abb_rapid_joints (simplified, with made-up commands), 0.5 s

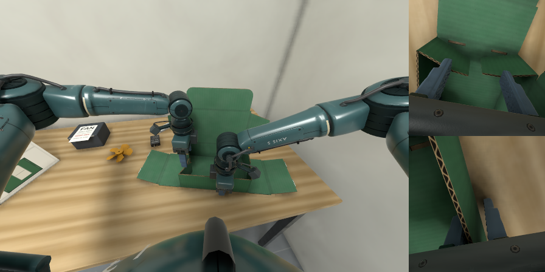R joints 101 18 -118 111 -89 64 2, 367 -39 16, 0 0 -100, -100 3 0, 21. L joints 100 30 -105 101 96 -79 158, 448 95 90, 1 0 -100, 100 -3 1, 69. Torso joints 314. Base. Head 4 40. Camera 112 5 472, 76 5 -64, 7 -100 0
T_ROB_R: MoveAbsJ [100.8,17.9,-117.9,110.6,-88.6,63.5,1.6], v10, fine, tool0;
T_ROB_R: g_MoveTo 21.1;
T_ROB_L: MoveAbsJ [99.7,29.7,-104.5,101.0,96.2,-78.6,158.0], v10, fine, tool0;
T_ROB_L: g_MoveTo 68.7;
Set_torso [314.5];
Set_base [0.0,0.0,0.0];
Set_head [3.9,40.2];

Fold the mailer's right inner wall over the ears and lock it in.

T_ROB_R: MoveAbsJ [109.4,22.0,-111.8,113.3,-78.9,69.5,-3.2], v200, fine, tool0;
T_ROB_R: g_MoveTo 0.3;
T_ROB_L: MoveAbsJ [98.2,29.4,-105.6,100.3,95.3,-77.7,157.8], v20, fine, tool0;
T_ROB_L: g_MoveTo 69.9;
Set_base [0.0,-0.1,0.0];
